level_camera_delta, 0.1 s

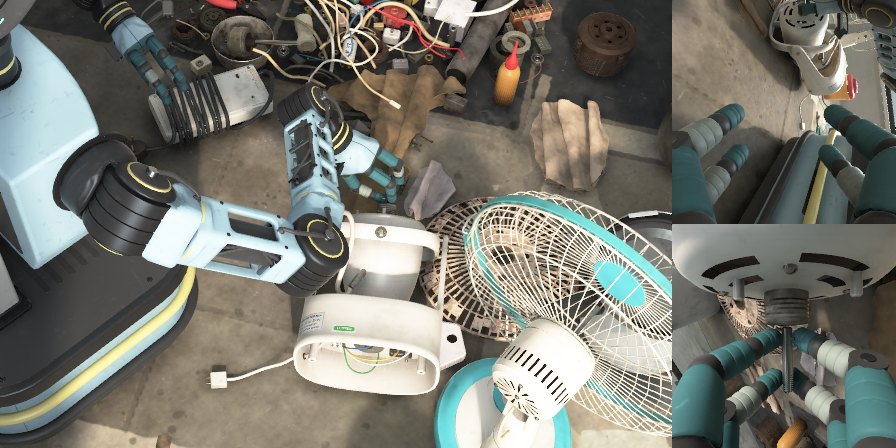R 148 1495 1072, 67 73 -15, -64 67 37, 7, tips 19 -9 130, 19 14 131, -19 7 131, -19 -8 130. L -227 1437 1233, 64 41 -65, 5 -87 -50, 59, tips 18 38 131, 19 -38 131, -19 -38 131, -19 38 131. Camera 1629, 3 83 55, 100 -4 0

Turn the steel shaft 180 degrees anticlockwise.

R500500500500500500511t500492501i500506500m500511500r500491501 L500500500500500500501t500500500i500500500m500499500r500500500
